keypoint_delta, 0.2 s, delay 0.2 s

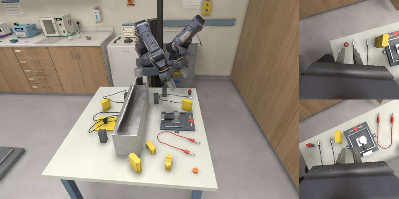R 125 559 935, 41 89 -19, -43 0 -90, 22. L 239 575 1143, 44 89 -15, -43 6 -90, 25. Base. Camera 1574, -2 57 82, 100 4 0

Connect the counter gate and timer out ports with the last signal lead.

R528526459500501509507501507 L492550463504502510497501513
